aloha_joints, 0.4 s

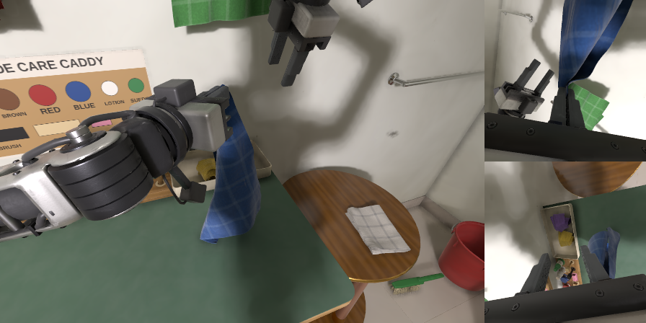R joints 125 35 -104 83 104 -80 -55, 550 -161 1145, 40 9 -91, -89 -19 -41, 50. L joints 73 29 -73 129 3 -65 -102, 472 -40 1133, 84 -55 -1, 54 83 -11, 2. Torso joints 378. Base. Head -10 37. Camera 126 -15 1266, 79 -14 -60, -17 -99 0
[1.279, 0.513, -1.271, 2.250, 0.045, -1.129, -1.773, 0.02, 2.180, 0.603, -1.809, 1.441, 1.816, -1.404, -0.960, 0.45, 0.378, 0.000, 0.000, 0.000, -0.173, 0.645]

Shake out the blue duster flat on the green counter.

[1.269, 0.457, -1.176, 2.264, 0.120, -1.288, -1.656, 0.03, 2.158, 0.705, -1.778, 1.522, 1.800, -1.331, -1.053, 0.45, 0.378, 0.000, 0.000, 0.000, -0.173, 0.643]
